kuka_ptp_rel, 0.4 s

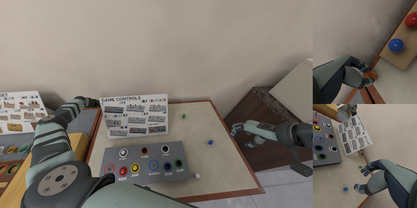R joints 149 80 63 133 67 -24 -75, 368 -242 1132, 0 0 -100, 64 77 0, 33, tips 12 16 104, 20 62 105, 5 62 105, -8 34 55. L joints 62 65 96 48 31 -5 -90, 532 585 836, 0 0 -100, -97 -23 0, 17, tips 13 -23 105, 20 -52 106, 5 -53 105, -8 -34 55. Torso joints 790. Base. Head 16 49. Camera 128 22 1520, 63 18 -76, 28 -96 0

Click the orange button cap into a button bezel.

R: PTP_REL {A1 0.02, A2 0.03, A3 0.02, A4 0.05, A5 0.02, A6 0.00, A7 0.02}
L: PTP_REL {A1 0.58, A2 1.00, A3 -0.25, A4 1.00, A5 0.50, A6 -0.63, A7 -0.71}
L: GRIP(1.2)
L: SET_thumb({thumb_x 0.4, thumb_y -4.0, thumb_z -1.5})
L: SET_index({index_x -0.7, index_y 4.6, index_z -2.0})
L: SET_middle({middle_x 0.1, middle_y 3.4, middle_z -1.3})
L: SET_ring({ring_x 0.0, ring_y -0.1, ring_z -2.5})
